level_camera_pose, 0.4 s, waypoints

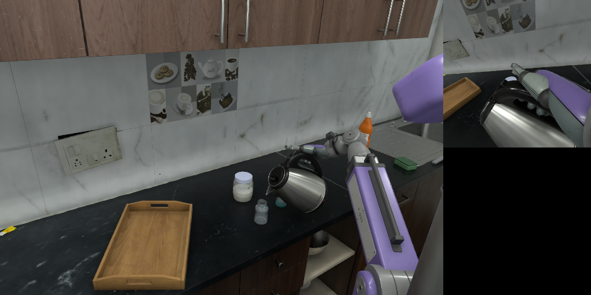R 284 538 1047, -67 69 -27, -37 1 93, 0, tips 65 95 80, 21 43 84, 5 36 74, -11 32 68, -28 39 70. Camera 763, 1 41 91, 100 -2 0
R571635512433569473463501593000t500500500i500500500m500500500r500500500l500500500

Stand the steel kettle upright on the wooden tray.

R571635512436573477467500594000i500499496m500501497r500501497l500500499
